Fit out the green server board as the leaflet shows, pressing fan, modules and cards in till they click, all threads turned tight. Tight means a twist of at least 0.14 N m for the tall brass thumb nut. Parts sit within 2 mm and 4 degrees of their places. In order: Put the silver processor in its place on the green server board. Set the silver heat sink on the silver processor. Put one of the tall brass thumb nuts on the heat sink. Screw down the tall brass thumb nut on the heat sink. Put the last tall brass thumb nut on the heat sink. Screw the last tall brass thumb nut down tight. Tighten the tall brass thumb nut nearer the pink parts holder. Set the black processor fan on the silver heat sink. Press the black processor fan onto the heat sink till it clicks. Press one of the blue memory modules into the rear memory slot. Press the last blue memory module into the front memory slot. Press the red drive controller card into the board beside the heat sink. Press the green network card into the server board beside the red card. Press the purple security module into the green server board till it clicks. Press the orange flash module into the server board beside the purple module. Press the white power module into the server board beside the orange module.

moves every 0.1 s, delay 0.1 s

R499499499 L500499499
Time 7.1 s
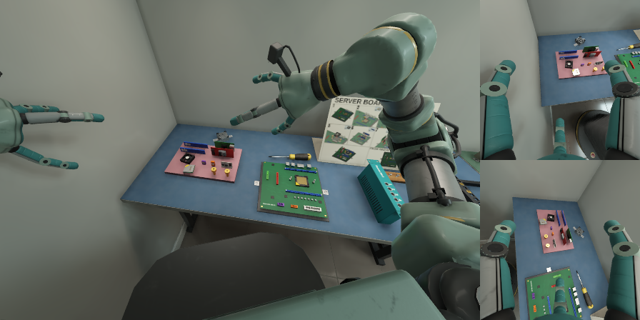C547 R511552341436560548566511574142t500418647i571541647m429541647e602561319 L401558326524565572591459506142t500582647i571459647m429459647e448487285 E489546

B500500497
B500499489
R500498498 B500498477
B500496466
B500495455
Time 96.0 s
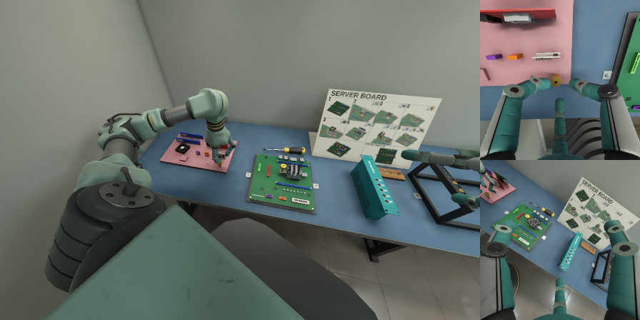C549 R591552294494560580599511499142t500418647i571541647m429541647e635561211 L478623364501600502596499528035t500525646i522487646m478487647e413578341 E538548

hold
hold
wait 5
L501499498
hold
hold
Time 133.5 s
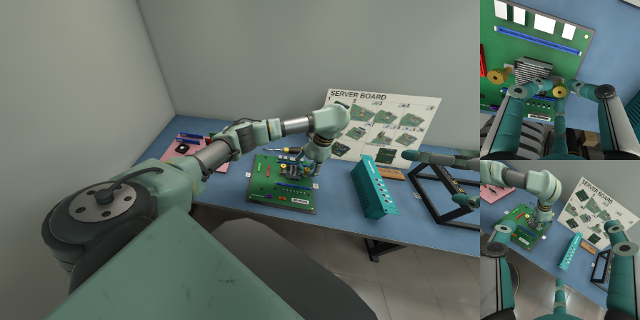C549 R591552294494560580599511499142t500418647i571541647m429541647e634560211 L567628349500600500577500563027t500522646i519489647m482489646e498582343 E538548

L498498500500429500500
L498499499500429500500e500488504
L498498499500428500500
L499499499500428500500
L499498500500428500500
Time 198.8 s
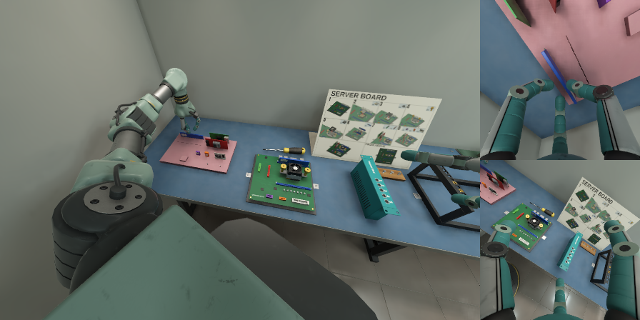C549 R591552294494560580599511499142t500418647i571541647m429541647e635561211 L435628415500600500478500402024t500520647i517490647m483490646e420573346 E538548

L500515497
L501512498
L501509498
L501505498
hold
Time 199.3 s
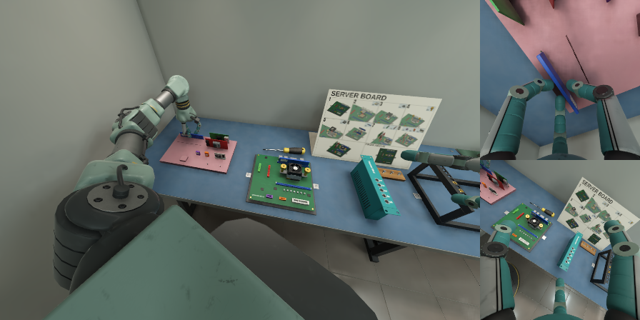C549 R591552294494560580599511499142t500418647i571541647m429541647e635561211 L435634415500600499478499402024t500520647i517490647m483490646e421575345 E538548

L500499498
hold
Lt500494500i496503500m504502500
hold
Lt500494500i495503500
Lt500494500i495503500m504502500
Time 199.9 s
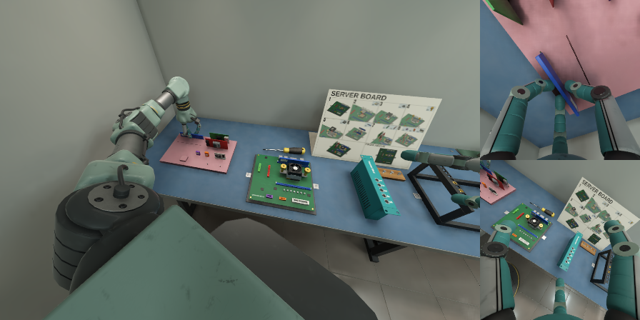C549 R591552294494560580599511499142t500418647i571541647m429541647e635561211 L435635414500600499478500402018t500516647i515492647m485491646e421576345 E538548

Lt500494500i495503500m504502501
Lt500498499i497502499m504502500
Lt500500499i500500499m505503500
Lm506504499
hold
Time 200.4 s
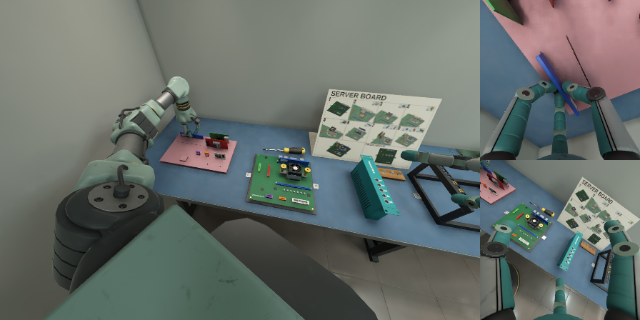C549 R591552294494560580599511499142t500418647i571541647m429541647e635561211 L435635415500600499478500402010t500513648i511493647m489493647e421576345 E538548

Lm506504499
Lt500491496i490506495m510507493
Lt500476486i474516480m527516477
Lt500465474i463522463m537523458
Lt500464471i463522459m537524454
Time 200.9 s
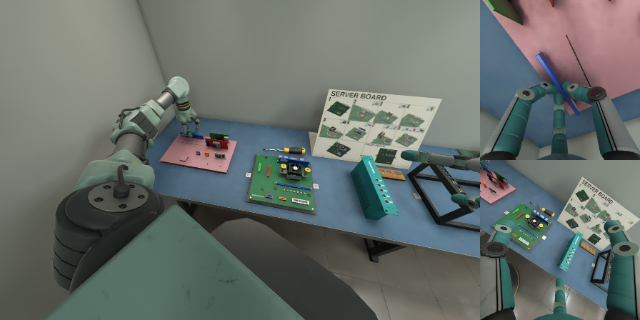C549 R591552294494560580599511499142t500418647i571541647m429541647e635561211 L435635414500600499478500402002t500512647i507495645m496495646e421576345 E538548

Lm537524455
hold
Lt500466473
hold
hold
L500491498
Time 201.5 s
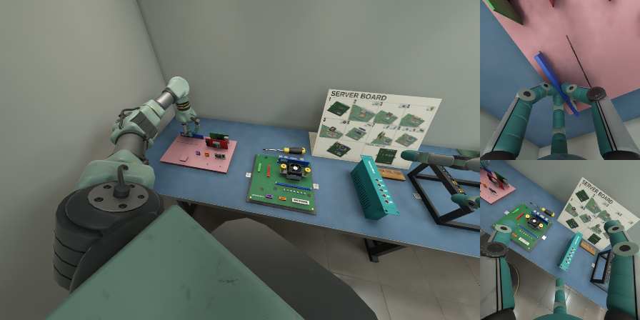C549 R591552294494560580599511499142t500418647i571541647m429541647e635561211 L435635414500600499478500402000t500510645i506495644m496495645e421576345 E538548

L500482498501500500500
L502468497503500501500
L505458495505500501500
L516451488508500501500
L528449479511500501500
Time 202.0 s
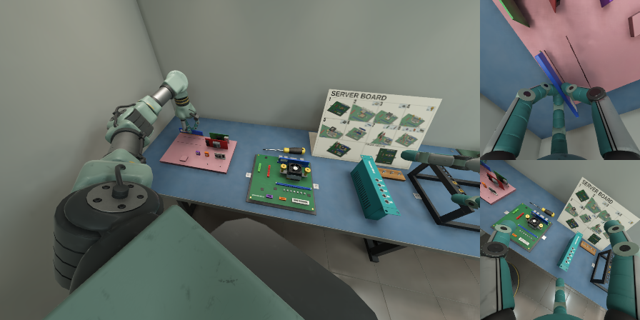C549 R591552294494560580599511499142t500418647i571541647m429541647e635561211 L436627414500600502478502402000t500510645i506495644m496495645e418573345 E538548

L542460469514500501500
L552474461516500500500
L560488456517500498500
L564495454517500496500
L566498453516501494500
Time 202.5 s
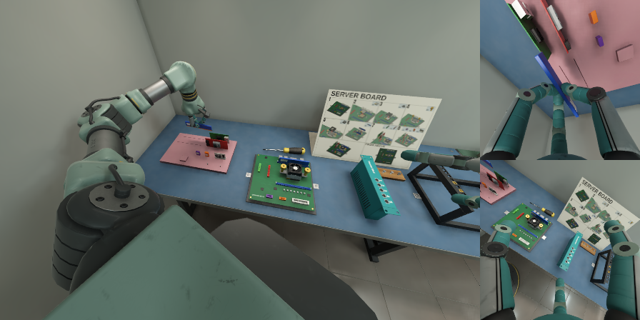C549 R591552294494560580599511499142t500418647i571541647m429541647e635561211 L453612404499597523478522405000t500510645i506495644m496495645e406567339 E538548

L566499453514501493500e512515505
L567499454511501492500
L566499454508501491500
L566498455505501491500
L565498456501502491500
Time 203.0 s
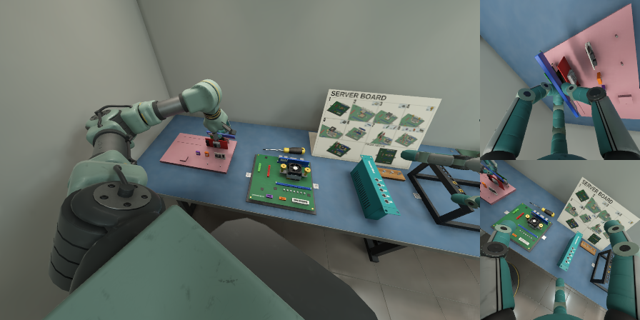C549 R591552294494560580599511499142t500418647i571541647m429541647e635561211 L481612386508591541480542411000t500510645i506495644m496495645e410572341 E538548

L565497456497502492500
L565498457494502493500
L566498457490502495500
L566498457488501497500e569506519
L566497457485501500500e574500517
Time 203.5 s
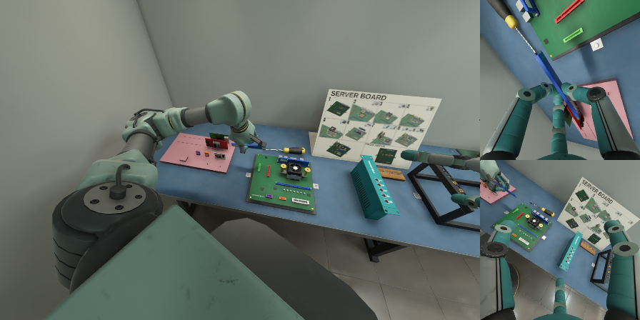C549 R591552294494560580599511499142t500418647i571541647m429541647e635561211 L508612368519591537483540410000t500510645i506495644m496495645e430578349 E538548

L566497457484501503500e577494514
L566497457483501506500e582490509
L565499458483501508500
L561508460485500509500
L554518465487500509500
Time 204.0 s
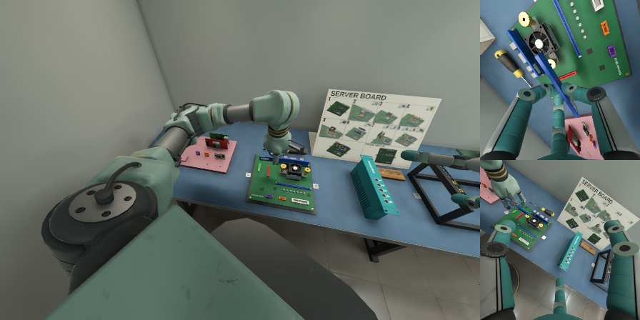C549 R591552294494560580599511499142t500418647i571541647m429541647e634561211 L536612350514598515481518404000t500510645i506495644m496495645e462575354 E538548

L541529473490500508500e555514486
L527536482492500507500e538525484
L514536489495500505500
L506531494497500503500
L501520497
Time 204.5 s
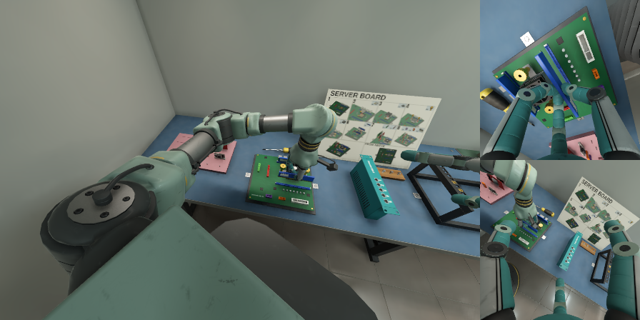C549 R591552294494560580599511499142t500418647i571541647m429541647e634561211 L552624339502600501480501402000t500510645i506495644m496495645e483580350 E538548

hold
L499502500500500500500
hold
hold
hold
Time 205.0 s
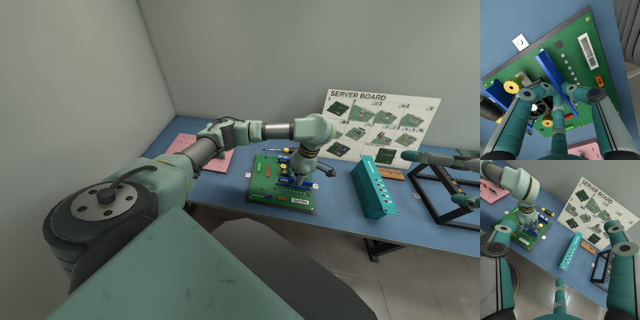C549 R591552294494560580599511499142t500418647i571541647m429541647e634561211 L553630338501600499480499402000t500510645i506495644m496495645e484584348 E538548

hold
hold
L498499501
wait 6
L498499499
L497500499501499500500
L497501498
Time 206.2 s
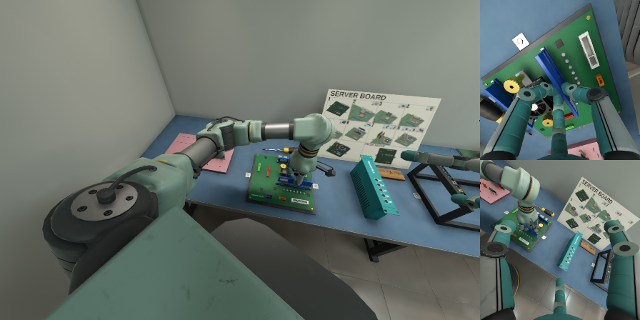C549 R591552294494560580599511499142t500418647i571541647m429541647e634561211 L553630338501600499480499402000t500510645i506495644m496495645e484584348 E538548

L497502498501499500500
L498503498
L498503499
L499503499
L499504500
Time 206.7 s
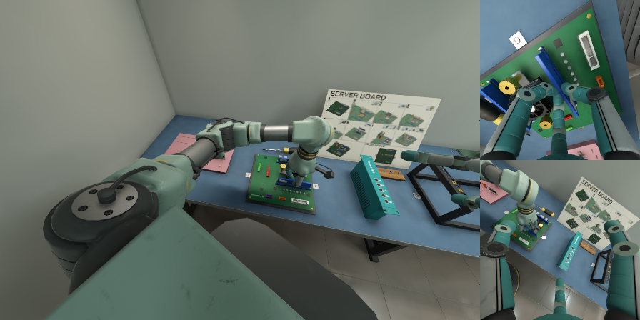C549 R591552294494560580599511499142t500418647i571541647m429541647e634561211 L552631338500600500481500402000t500510645i506495644m496495645e483584348 E538548

L499504500
L499505499
L499505499
L499505499
hold
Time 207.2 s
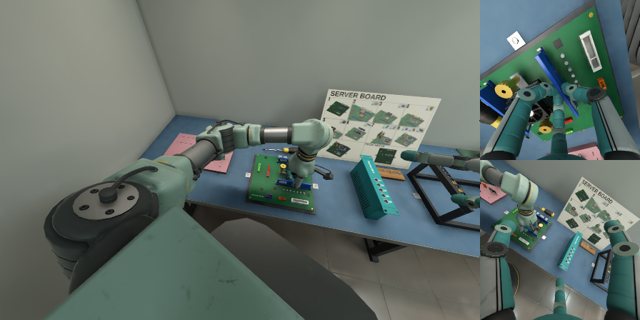C549 R591552294494560580599511499142t500418647i571541647m429541647e634561211 L552633338501600500481501402000t500510645i506495644m496495645e483586348 E538548

hold
L499504500
hold
Li465522461
hold
L498506500
L498508500
L497510500e499513495
L497513500e498514495
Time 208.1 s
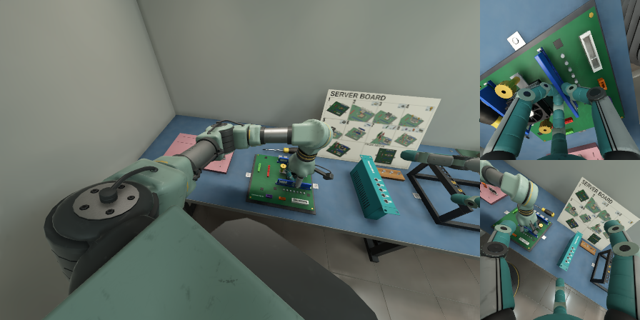C549 R591552294494560580599511499142t500418647i571541647m429541647e635561211 L553633339501600501481501402000t500510645i506495644m496495645e483586348 E538548

L496515500e497514495
L496517500e497514495
L496518500m536524456
hold
hold
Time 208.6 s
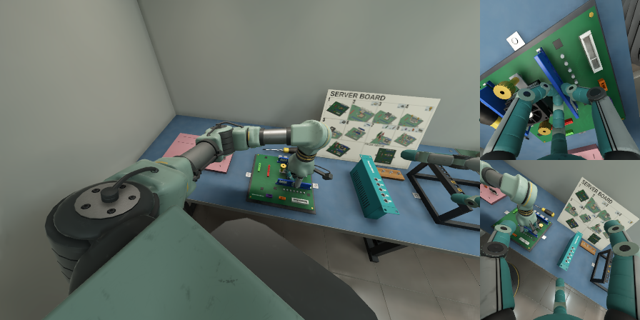C549 R591552295494560580599511499142t500418647i571541647m429541647e635561212 L553634339502600501481501402000t500509645i505494643m497494645e483588348 E538548

hold
L497511501
L497506501
L498500500
L499496500t500474482i471519473m530521469
L499495500t500490495i489507493m512508492
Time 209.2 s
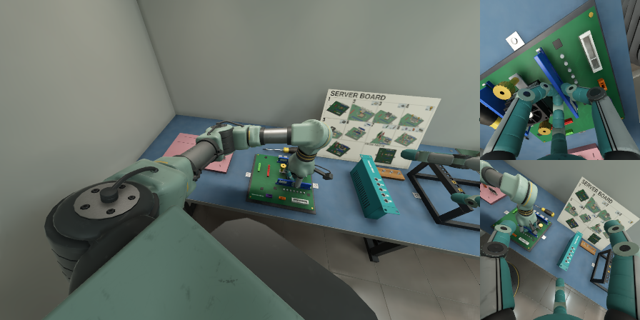C549 R591552295494560580599511499142t500418647i571541647m429541647e634561212 L552633339501600500481500402000t500509645i506494643m497494645e483587348 E538548

Lt500501500i500499500m500499500
Lt500501500i501499500m499499500
Lt500502499i502498499m498499499
Lt500502499i502499499m498499499
Lt500502499
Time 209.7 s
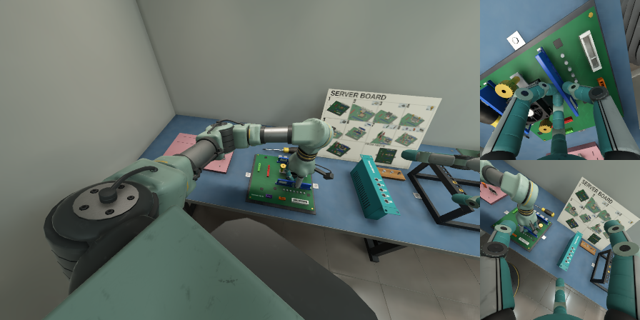C549 R591552294494560580599511499142t500418647i571541647m429541647e634560211 L552633338500600500481500402007t500513645i508492644m494493646e483586347 E538548

hold
Lt500499500
L499494500
L499487500
L494478502502503498500t500507501i507497502m490496501
L486471507506509494500t500508501i509497502m489496501e483490508
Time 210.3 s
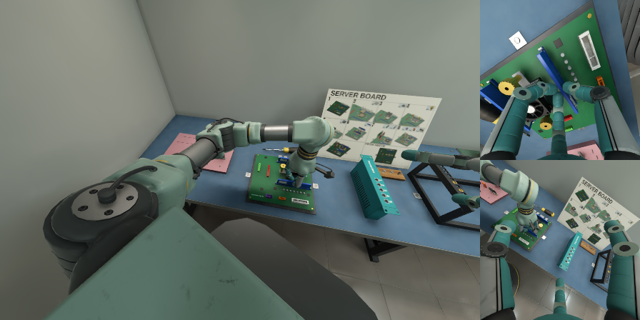C549 R591552294494560580599511499142t500418647i571541647m429541647e634560211 L552630338501600500481501402009t500514645i509492644m492492645e483585348 E538548

L474471514511519491500i509497502m490497501e466499508
L463475520518529488500t500504501m494499501e449511506
L456483524523535489500i503499501e440522501
L454489525527539491500e437529494
L456493525529540496500e441530489
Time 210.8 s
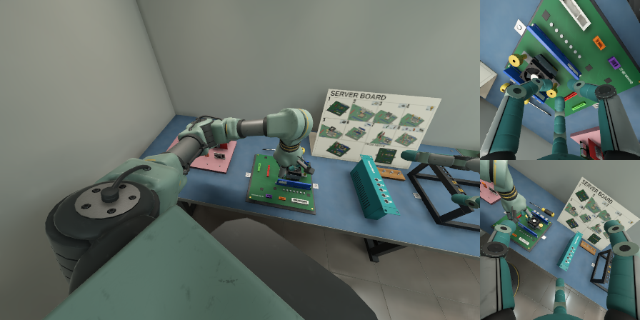C549 R591552294494560580599511499142t500418647i571541647m429541647e634561211 L540621346518597519451525417029t500522647i519489646m481489647e468585351 E538548

L458495524530540502500e445527486
L461497523530539507500
L462498522530539513500
L463499521528539517500
L464499521526539521500
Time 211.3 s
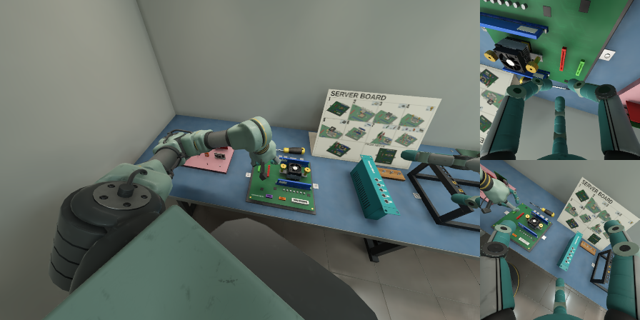C549 R591552294494560580599511499142t500418647i571541647m429541647e635561211 L526619356530586541418545466029t500523647i519488646m481489647e445595346 E538548

L465499521523538525500
L465499521521538528500
L466499521518538530500
L466499522515538531500
L465499522512538532500
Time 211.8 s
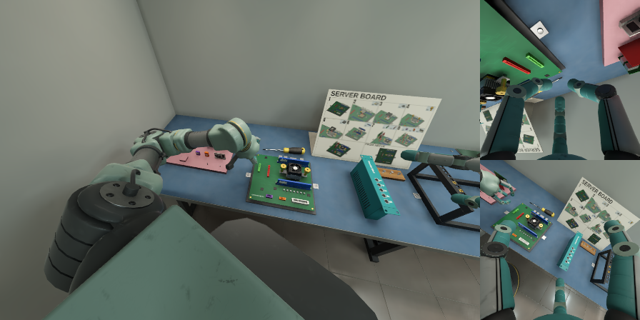C549 R591552294494560580599511499142t500418647i571541647m429541647e635561211 L510619366526581553406509533029t500523647i519488646m481489647e429592343 E538548

L465498523508538532500e475478498
L464498523503539533500e478479498
L464498524498539532500
L463498525493540531500
L462499526489540528500
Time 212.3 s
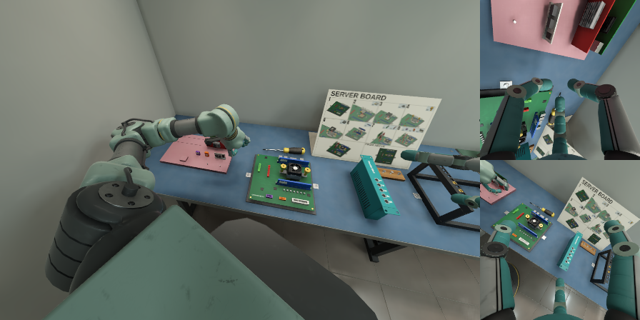C549 R591552294494560580599511499142t500418647i571541647m429541647e635561211 L495620376515587547443469576029t500523647i519488646m481489647e418582342 E538548

L461499527485540524500
L460500527482538520500
L461502526481535516500
L463504525483530511500
L468507521486524507500
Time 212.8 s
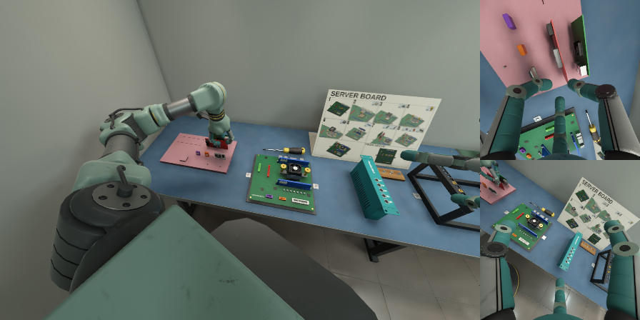C549 R591552294494560580599511499142t500418647i571541647m429541647e635561211 L478621387504598519501481598029t500523647i519488646m481489647e414575343 E538548

L476509515490517504500
L485509509494511502500
L492505503497505501500
hold
L499499499
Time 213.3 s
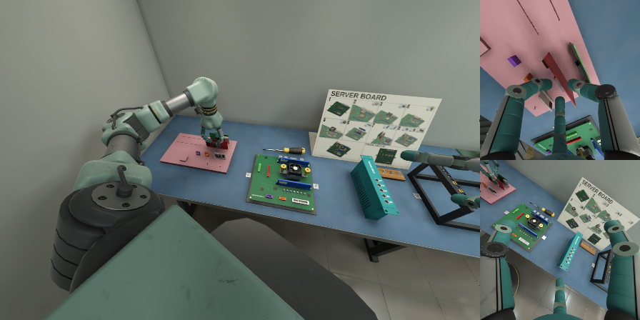C549 R591552294494560580599511499142t500418647i571541647m429541647e635561211 L470624392502600506521493597029t500523647i519488646m481489647e415575343 E538548

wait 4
L501498498
L502498498
hold
hold
hold
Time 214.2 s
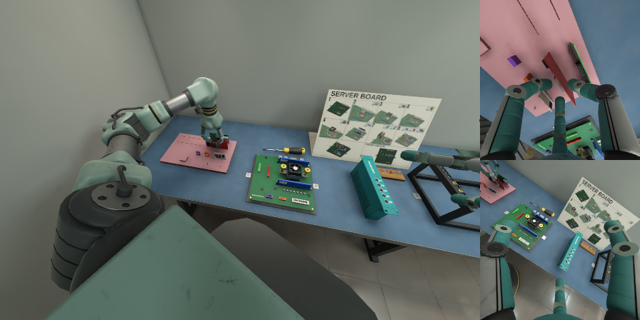C549 R591552294494560580599511499142t500418647i571541647m429541647e635561211 L470625392502600506521493597029t500523647i519488646m481489647e416575343 E538548

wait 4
L499506498
L499513498501501500500
L499517498
L499516499
L500513499
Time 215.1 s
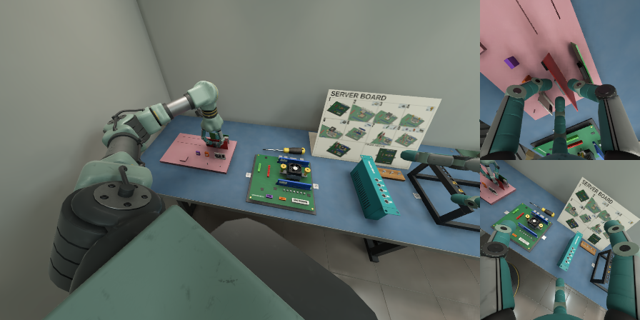C549 R591552294494560580599511499142t500418647i571541647m429541647e635561211 L470628392502600507522493597029t500523647i519488646m481489647e415577342 E538548

L500510499
hold
L500502499
hold
hold
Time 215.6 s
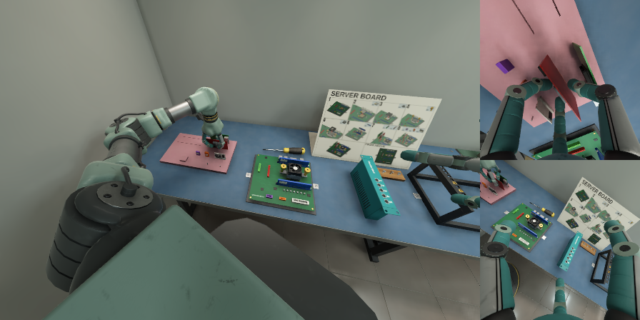C549 R591552294494560580599511499142t500418647i571541647m429541647e635561211 L470632392502600507522493597029t500523647i519488646m481489647e415579342 E538548

hold
Lt500495500i496503500m504503500
hold
Lt500495500m505503500
Lt500495500i496502500m505502500
Lt500495500i496502500m505502500
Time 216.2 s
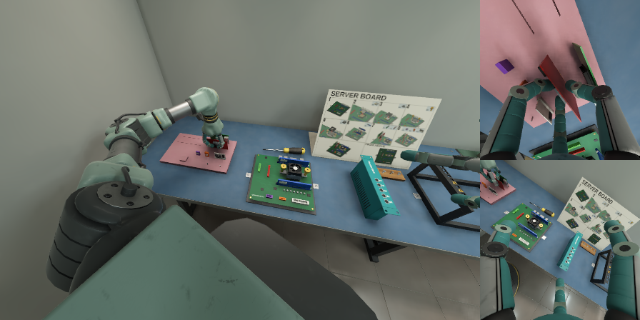C549 R591552294494560580599511499142t500418647i571541647m429541647e635561211 L470633392502600507522493597020t500518647i516491646m484491647e416579342 E538548

Lt500495500i496502500m505503500
Lt500500499i496503500m500501500
Lt500501499i495503499
Li495504499
Li495504499
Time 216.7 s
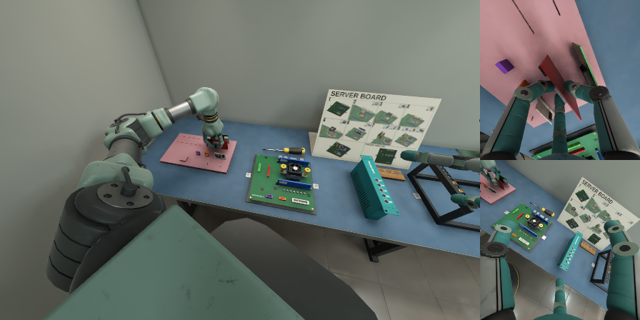C549 R591552294494560580599511499142t500418647i571541647m429541647e635561211 L470633392502600507522493597014t500516647i512492647m487492647e416579342 E538548

Li495503500
Li495504500
Li494504499
Lt500484492i481512485m520511487
Lt500469480i466521464m536521468
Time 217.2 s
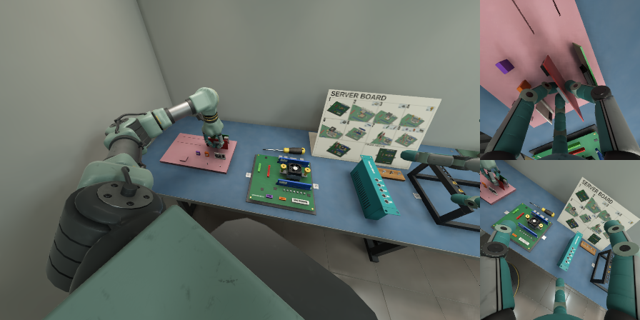C549 R591552294494560580599511499142t500418647i571541647m429541647e635561211 L470633392502600507522493597012t500518647i507495648m487493647e416579342 E538548

Lt500460468i461525446m542524451
L500498498t500462469i463524450m539522454
Lt500462470m538522456
Li463524452
Lt500463471
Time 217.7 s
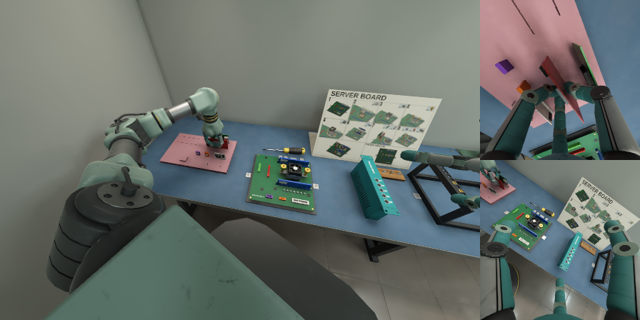C549 R591552294494560580599511499142t500418647i571541647m429541647e635561211 L470633392502600507522493597002t500514645i502496644m493496643e415579342 E538548

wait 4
L500497498
hold
hold
L500490498
L501482497501499500500
L505473494504495499500
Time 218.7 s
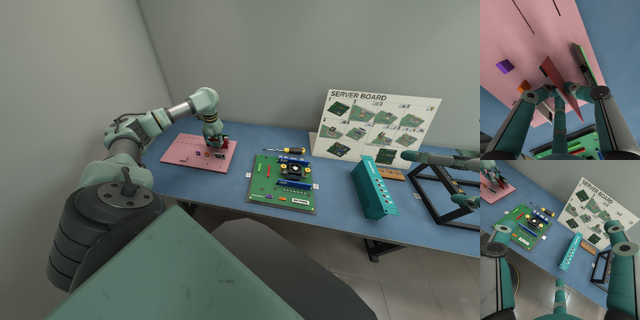C549 R591552294494560580599511499142t500418647i571541647m429541647e635561211 L470632392502600507522493597002t500514645i502496644m493496643e415579342 E538548

L513468490509490498500
L528468481515482494500e497495500
L541472473521474490500
L550480467521468485500
L554487465518464480500
